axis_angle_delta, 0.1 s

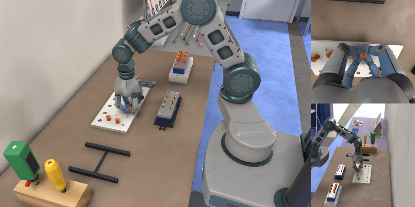R 512 -102 30, -1 0 -100, 62 79 0, 10, tips 0 -14 156, 14 0 157, 0 15 157, -14 0 157. Base. Camera 164 562 654, 26 -73 -63, -94 -33 -1

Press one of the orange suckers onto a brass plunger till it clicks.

position: 0.0 0.0 0.9; gripper: 0.0; thumb: 0.0 1.4 -0.8; index: -2.2 0.0 -1.4; middle: 0.0 -2.3 -1.4; ring: 2.1 0.0 -1.4
base: 0.0 0.0 0.0
